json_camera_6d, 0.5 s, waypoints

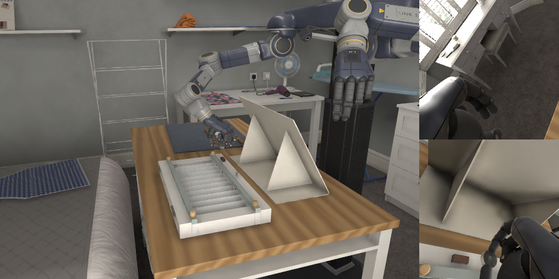R 47 34 1140, 2 95 33, 100 0 -8, 10, tips 18 29 106, 18 64 108, 6 44 65, -10 42 57, -22 41 52. L 291 -60 686, 2 95 31, 29 -31 91, 21, tips 14 -29 124, 24 -65 126, 6 -65 125, -10 -40 66, -21 -39 60. Base. Camera 490, -2 -95 -31
{"right": {"position": [0.047, 0.034, 1.140], "rotation": [0.079, -0.327, 0.942, 0.997, 0.003, -0.083], "gripper": 0.010, "thumb": [0.018, 0.029, 0.106], "index": [0.018, 0.064, 0.108], "middle": [0.006, 0.044, 0.065], "ring": [-0.010, 0.042, 0.057], "little": [-0.022, 0.041, 0.052]}, "left": {"position": [0.291, -0.060, 0.686], "rotation": [-0.957, -0.071, 0.282, 0.290, -0.305, 0.907], "gripper": 0.021, "thumb": [0.014, -0.029, 0.124], "index": [0.024, -0.065, 0.126], "middle": [0.006, -0.065, 0.125], "ring": [-0.010, -0.040, 0.066], "little": [-0.021, -0.039, 0.060]}, "base": [0.000, 0.000, 0.000]}

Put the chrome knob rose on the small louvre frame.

{"right": {"position": [0.089, 0.090, 1.036], "rotation": [0.463, -0.288, 0.838, 0.886, 0.127, -0.445], "gripper": 0.000, "thumb": [0.017, 0.030, 0.105], "index": [0.019, 0.058, 0.105], "middle": [0.006, 0.044, 0.064], "ring": [-0.011, 0.042, 0.057], "little": [-0.021, 0.042, 0.052]}, "left": {"position": [0.291, -0.060, 0.686], "rotation": [-0.957, -0.071, 0.282, 0.290, -0.305, 0.907], "gripper": 0.022, "thumb": [0.015, -0.029, 0.124], "index": [0.024, -0.065, 0.126], "middle": [0.006, -0.065, 0.125], "ring": [-0.010, -0.040, 0.066], "little": [-0.021, -0.039, 0.060]}, "base": [0.000, 0.000, 0.000]}
